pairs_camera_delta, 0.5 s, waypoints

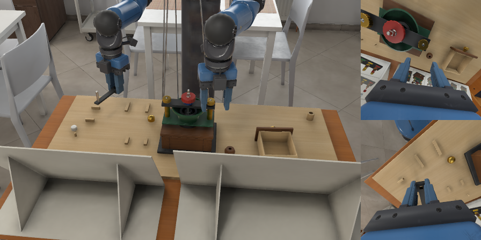R -210 -106 1197, 0 78 62, 86 32 -39, 22. L 96 -42 1012, 1 78 63, 100 -7 7, 53. Base. Camera 787, 0 -78 -63

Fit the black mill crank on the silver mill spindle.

R: position x=+110 y=-7 z=-85 rotation rx=+0.1 ry=+26.2 rz=+20.3 grip=-22 | L: position x=+95 y=+71 z=+25 rotation rx=+0.1 ry=+7.5 rz=+5.8 grip=-6 | base forward=+0 left=+0 turn_left=+0.0
